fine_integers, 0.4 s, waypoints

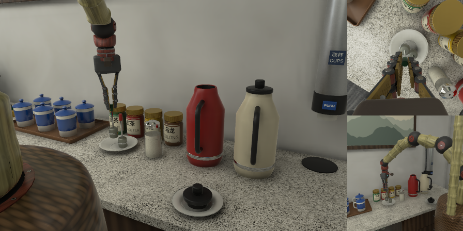R 697 321 177, 0 -1 -100, 70 -71 0, 11. Camera -94 -370 462, 84 45 -31, 47 -88 -2
69734,32094,17742,28994,11922,-51,1125

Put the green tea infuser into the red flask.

69830,31351,28764,28999,11919,-99,0
